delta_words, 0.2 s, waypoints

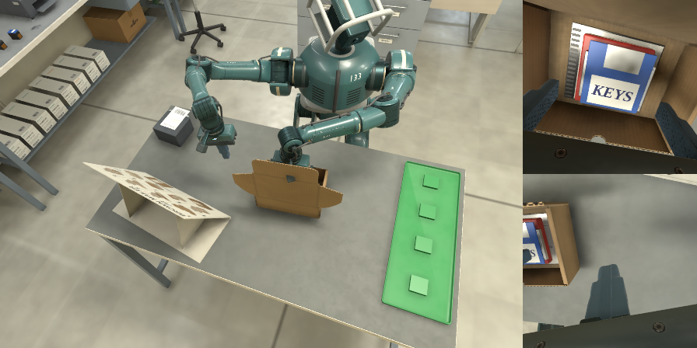R -200 866 669, 11 99 -4, -99 11 11, 0. L 15 950 614, 1 100 0, -96 1 28, 110. Base. Camera 1059, -8 83 56, 100 9 0

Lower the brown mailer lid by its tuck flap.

R right 23 down 4 away 26 tipaway 2 cw 2 tipleft 2 open 1 L right 31 up 26 away 3 B500500500
